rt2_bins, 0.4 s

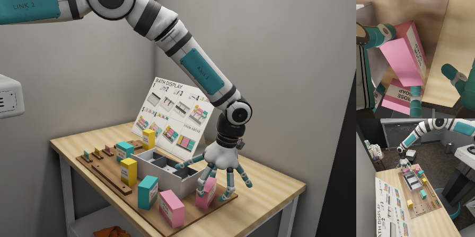R 563 -370 64, -5 17 -98, -82 -57 -5, 86, tips 0 -52 146, 113 -37 129, 29 39 146, -30 42 147, -113 -37 129. Base. Camera -63 -767 518, 72 62 -32, 67 -74 4

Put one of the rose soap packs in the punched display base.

0 128 128 133 128 128 128 148 128 133 128 121 130 135 125 124 127 131 123 127 135 130 134 128 128 128
